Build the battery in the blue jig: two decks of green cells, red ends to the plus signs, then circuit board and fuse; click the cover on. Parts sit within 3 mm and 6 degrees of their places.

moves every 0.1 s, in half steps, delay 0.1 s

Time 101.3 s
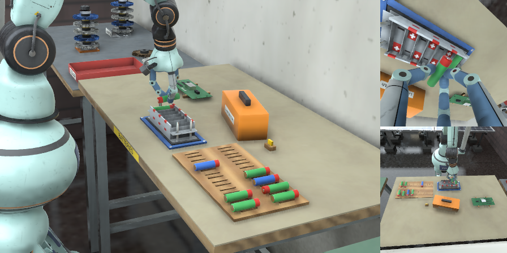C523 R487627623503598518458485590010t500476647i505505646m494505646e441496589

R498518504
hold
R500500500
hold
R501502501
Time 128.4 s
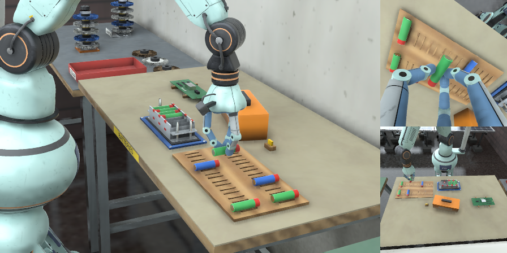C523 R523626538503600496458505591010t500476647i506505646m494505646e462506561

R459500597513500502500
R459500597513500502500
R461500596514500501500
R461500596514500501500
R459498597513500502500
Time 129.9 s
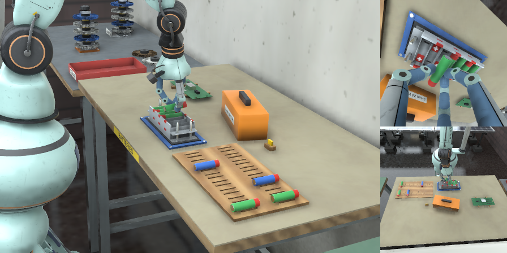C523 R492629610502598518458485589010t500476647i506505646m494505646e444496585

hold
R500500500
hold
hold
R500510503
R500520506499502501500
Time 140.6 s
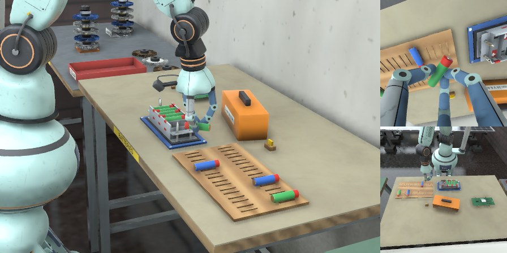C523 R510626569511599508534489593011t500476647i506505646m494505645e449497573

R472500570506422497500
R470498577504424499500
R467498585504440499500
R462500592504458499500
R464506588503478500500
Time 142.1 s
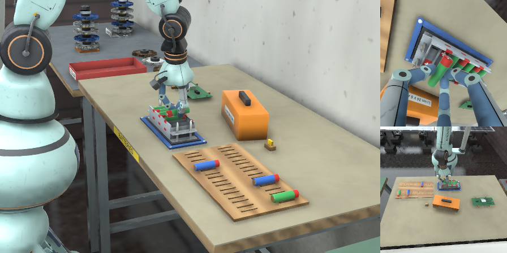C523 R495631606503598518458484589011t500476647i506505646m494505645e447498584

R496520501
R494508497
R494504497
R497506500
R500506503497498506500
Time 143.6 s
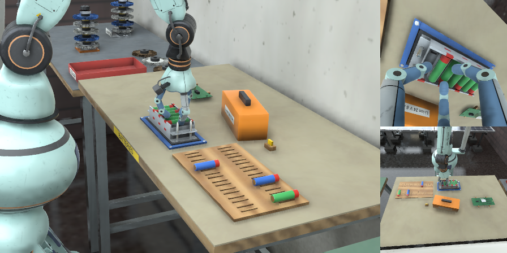C523 R495636606496599515458484589038t500468647i521513645m479513646e453501586

R504468496i507503501m500500501
R515460478i496498501m504498500
R531466457i492496501m506497500
R547482435i491496501
R559494419i494497500
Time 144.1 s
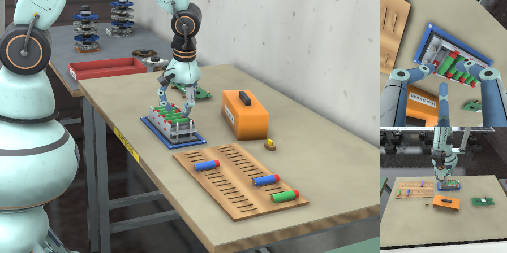C523 R499628599496599516458484589041t500474647i527515647m476514647e449499583

R564500413
R563502412496500498500
R563502412493500498500
R563500415493500498500
R562502413493500498500
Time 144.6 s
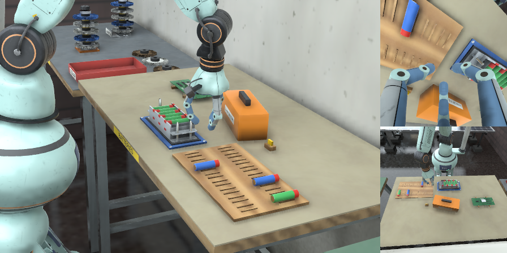C523 R517628576496599513458486590037t500474647i523513647m477513647e458503574

R562502413492500497500
R562500413492500497500
R563500415492500497500
R563502415492500497500
R562502413492500497500
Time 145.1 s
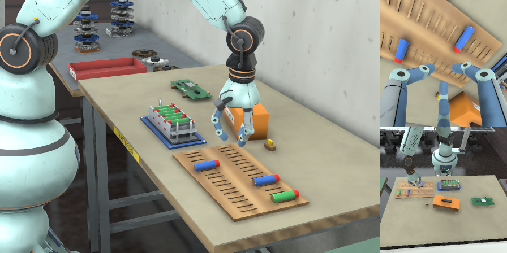C523 R532628554498600508458492590037t500474647i523513647m477513647e469511565

R562500413
R563500415494500497500
R564502413493500495500
R561506416494502497500
R551522429
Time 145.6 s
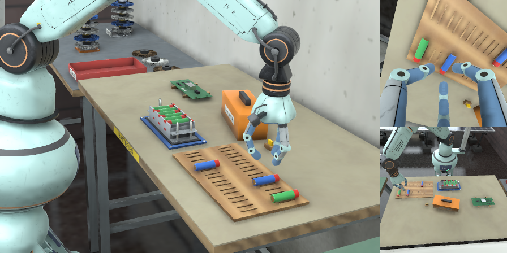C523 R551628528500600502458498591037t500474647i523513647m477513647e478524554

R538536446497500500500
R520542471
R507536490
R500520500
hold
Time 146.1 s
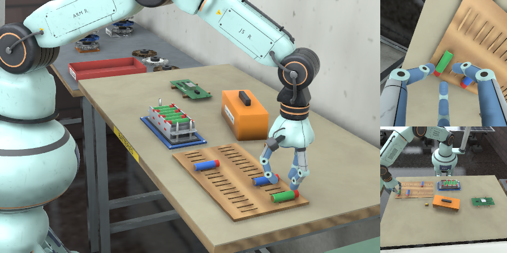C523 R558637518499600500458499591037t500474647i523513647m477513647e486538547

R500500500
hold
R501504501
R500518506500498497500
R498532507
R498536504500498500500
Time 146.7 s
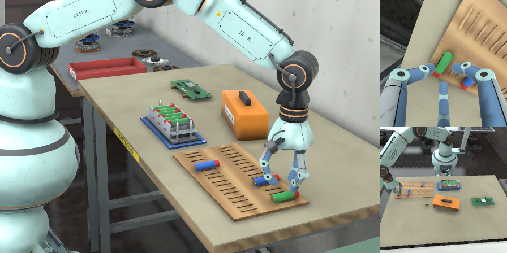C523 R558639518500600500457500591037t500474647i523513647m477513647e486538547

R500534500t500505500i495498500m504497500
R500522500
Rt500505500i495497500m504497500
R499500501t500501500i495497500m505497500
Ri495497500m505498500
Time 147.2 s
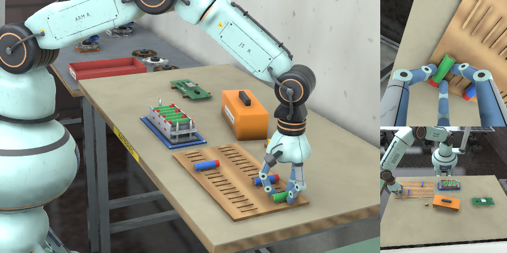C523 R558645519500600500457500590028t500477647i519511647m481511647e487542547

R498500504i495497500m505498500
R498500504i495497500m505497500
Ri495497500m505497500
Ri495497499m505497499
Rt500502499i494496499m505497499
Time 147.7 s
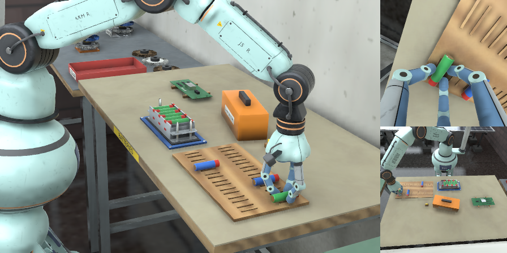C523 R558645519501600500457500590020t500476647i513508647m487508647e487541547

Ri494496499m500499499
hold
Ri494496499m499500500
Rt500505498i495496497m504497498
Rt500509497i490493494m509494496
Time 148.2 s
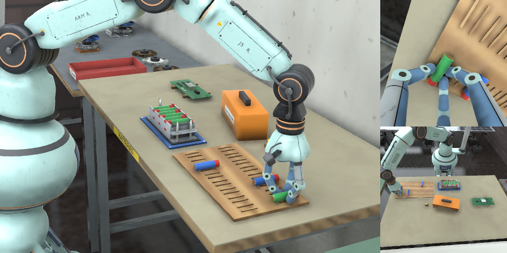C523 R557645519500600500457500590017t500475647i509506648m489507646e487541547

R500498500t500513495i486491490m514492492
R500482500t500514495i487490491
R500462500t500514494
R499436501i489490492m509493494
R493420510
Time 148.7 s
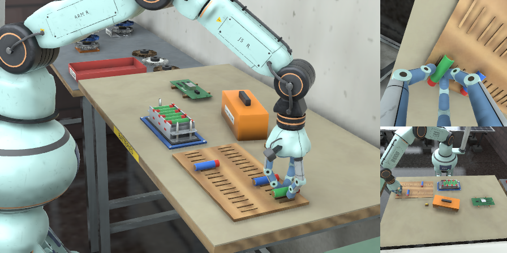C523 R557641519501600500457500590011t500476647i505506646m493505645e486539548

R477428532t500513495m509492494
R461450555
R447474573503500500500
R440492582506500500500i490489492
R437498585507500502500
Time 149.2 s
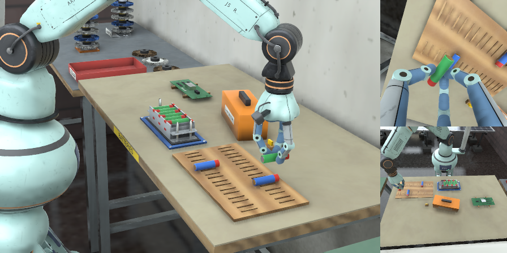C523 R549626530501600501457500590011t500476647i505506646m493505645e477522555

R437500585508502500500
R437500585508502500500
R437498585508500500500
R437498585508500500500
R436500584510500502500t500514494i491489492m508492494
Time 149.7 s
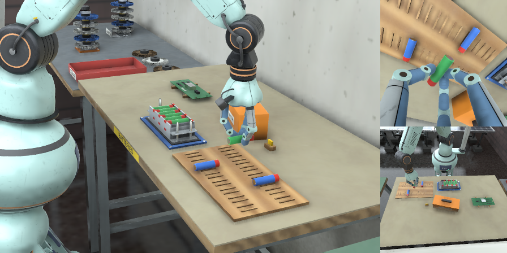C523 R532626554502600507457494590011t500476647i505505646m493505645e466509565

R436500584511500500500
R437498585510500499500
R437498585508500500500
R439498584507500502500
R437500585506500500500i492488493m507492495
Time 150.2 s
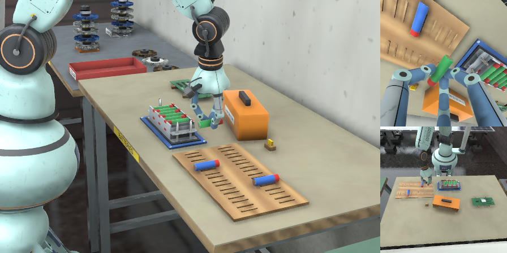C523 R515626578502599515457487590011t500476647i506505646m493505645e455501574

R439500584
R445504576503500500500
R454510562
R472522537501500501500
R489528515
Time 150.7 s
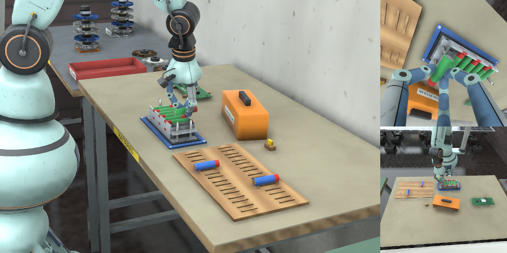C523 R499627599503598518458485589011t500476647i506505646m493504645e446497581

R498518504
hold
Ri492489494m506492496
hold
R500504500
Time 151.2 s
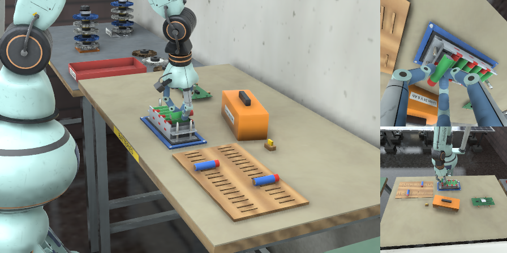C523 R498631601502598518458484589011t500476647i506505646m493504645e449498582

R497514503501498499500
R496522504501496499500
R494516500
R493508498
R494504497t500515493i493488493m505492495
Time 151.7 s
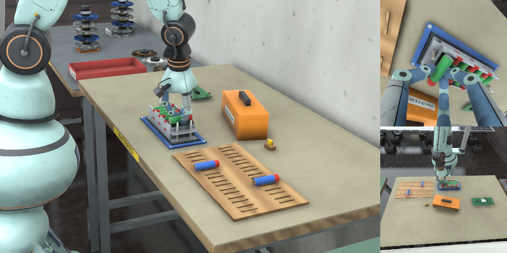C523 R497634601502598519456484588011t500476647i506505647m493504645e451499583

R496506498499500501500
R499506501497498508500
R501504501494498514500t500511496i495493496m504495497
R503502500494498511500t500503499i499498499m501498500
R501502501495498507500t500499500i501501500m499501500
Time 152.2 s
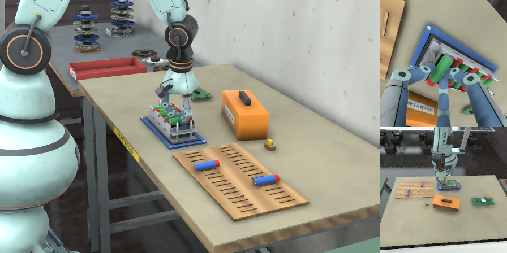C523 R497635601497599517456484588011t500475647i505504646m492504645e453501584

R500502500498500504500t500497500i503502500m497502500
Rt500495500i506503500m494503500
R500500500t500492499i519509500m487507501
Rt500495499m488507501
Rt500501499
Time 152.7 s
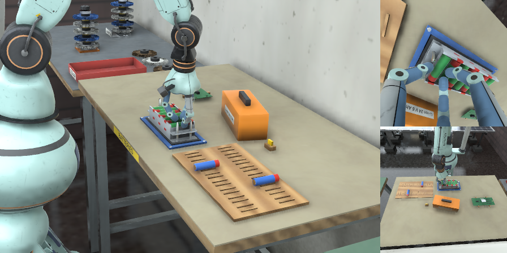C523 R497636601494599515456484588024t500469647i511508646m487507646e455502584

Rt500507500i509504501
R500496500
R500480503
R501466510t500496500i504502500m494503500
R503464530i502501500
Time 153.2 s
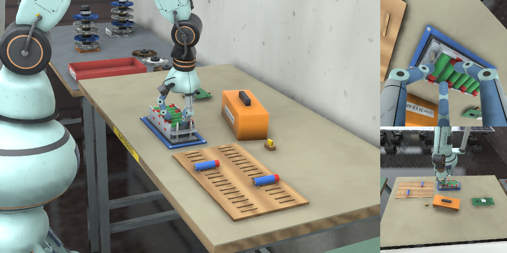C523 R497634601494599515456484588039t500473647i526515647m478513646e453501584

R506472557t500495500
R508484585500504500500
R510496602500514500500
R510500608497532500500
R510500608496550498500
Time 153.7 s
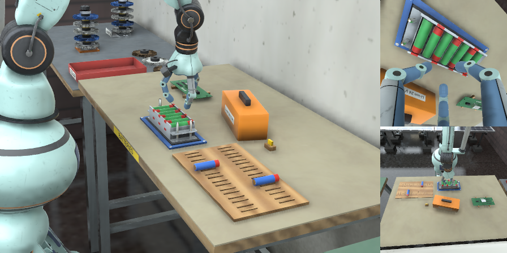C523 R499628619495599514460485590048t500468647i528516647m472516646e450500590

R510502608496562498500
R508502609494570500500
R510500608496574501500
R510500608496576501500
R508502606494576503500
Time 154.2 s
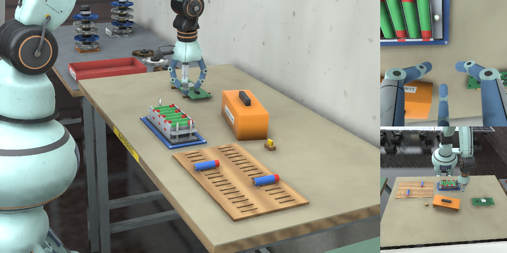C523 R502628648502600509516491598048t500468647i528516647m472516646e452506604

R508502606494576503500
R510500608496576504500
R511500607497570506500
R511502607498564504500
R510504602500552503500
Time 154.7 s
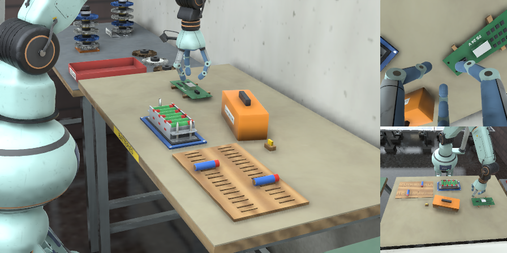C523 R505628674503600501571497570048t500468647i528516647m472516646e456519622

R509510592500532503500
R508518577501516501500
R505528547
R502528520501502499500
R501516504
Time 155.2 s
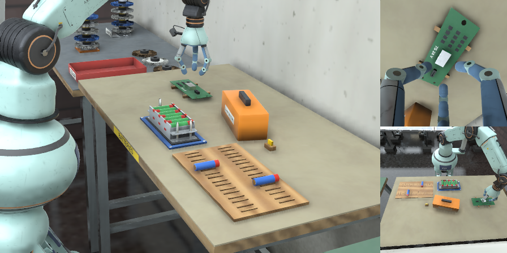C523 R507632699500600499591500542048t500468647i528516647m472516646e459537635

R500506500
hold
hold
R500508500
R499520501
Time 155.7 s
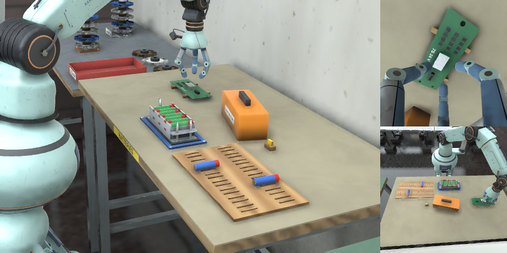C523 R507634700500600500591500542048t500468647i528516647m472516646e459539636

R497534503501498501500
R498540504
R500536500
R500528500t500505500i495498500m504498500
R500516500
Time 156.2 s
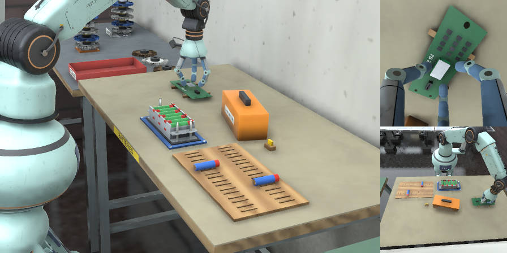C523 R507642700500600500590500543048t500468647i528516647m472516646e460543638

R500508500t500505500i495498500
R500502500t500505500i495497500m504498500
Rt500505500i496497500m504498500
Rt500499500i496497500
Rt500498500i500499500m504498500
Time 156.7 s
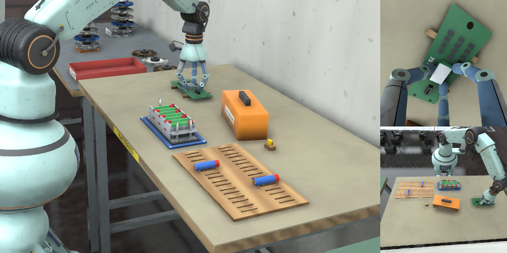C523 R507645700500600500590500543035t500475647i522513647m477513646e461544638

Rt500505498i496497498m504498498
Rt500512496i489493494m510494495
Rt500517494i482490491m516491492
Rt500516493i482489490m515490491
Rt500516493i487489493m512490493
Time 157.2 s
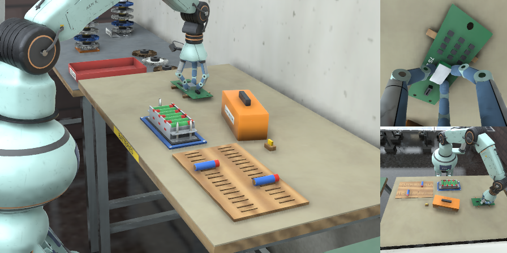C523 R507645700500600500590500543026t500476646i516511645m484512644e461544638

Rt500516493
Rm508491495
hold
hold
R500484500
R500466500
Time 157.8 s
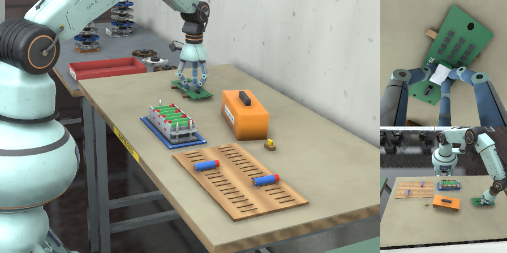C523 R507645700500600500590500543021t500477646i511511643m488511643e461544638

R500438500
R499420496i492489494m507490495
R495428474
R492448450
R490470425
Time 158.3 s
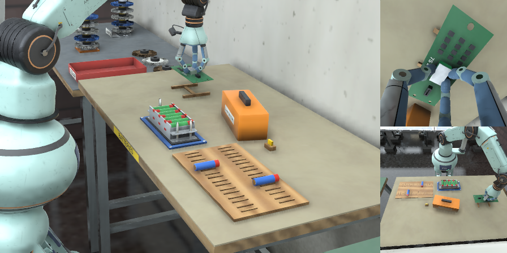C523 R506629698500600501590500543021t500477646i511511643m489511643e458534634

R488490405
R486498396i493488494m506490495
R484498397
R486498396
R486498396
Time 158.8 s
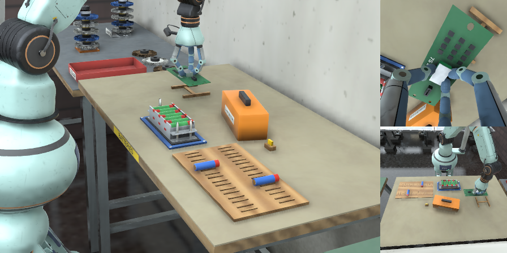C523 R503625673500600501590499543021t500476646i511511643m489511643e454516619

R484498397497500500500
R484500397i493487494m505489496
R486500399
R486498396
R486498396
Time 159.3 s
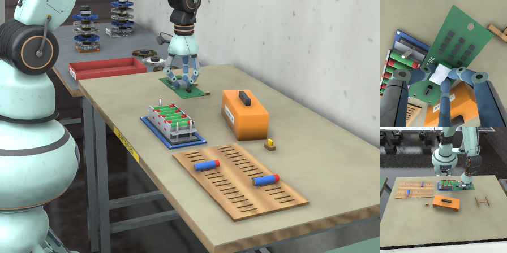C523 R498626645500600500590499543020t500476646i511511643m488511643e450505604

R486498396
R486498405
R488500416499502499500
R491508443i494487494m505489495
R496516469
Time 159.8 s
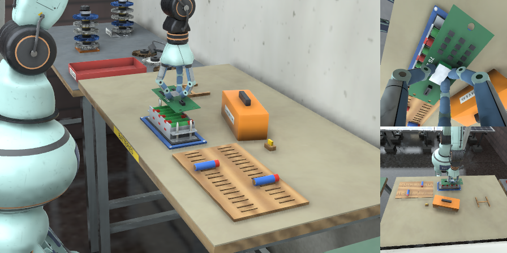C523 R494625619501600501591499542020t500476646i511511643m488510643e444498591

R500512489499500501500
hold
hold
Rt500517493i495486495m505489496
hold
